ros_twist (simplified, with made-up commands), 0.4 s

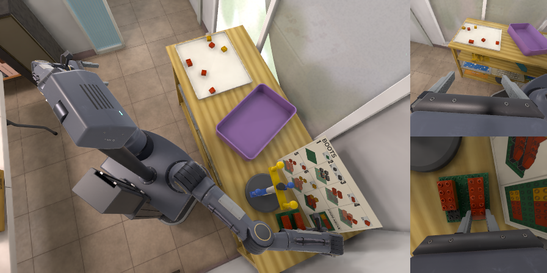R 180 -777 48, 10 11 -99, 72 -70 0, 30. L 217 423 317, 71 -34 -62, -43 -90 0, 110. Base. Camera -43 -319 1156, 31 18 -94, 55 -83 2

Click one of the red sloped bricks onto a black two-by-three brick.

right_twist: {linear: {x: 0.000, y: 0.001, z: -0.018}, angular: {x: -0.03, y: 0.00, z: 0.00}}
right_gripper: {position: 0.000}
left_twist: {linear: {x: -0.001, y: 0.002, z: 0.000}, angular: {x: 0.00, y: 0.00, z: 0.00}}
left_gripper: {position: 0.110}
cmd_vel: {linear: {x: 0.000, y: 0.000}, angular: {z: 0.000}}
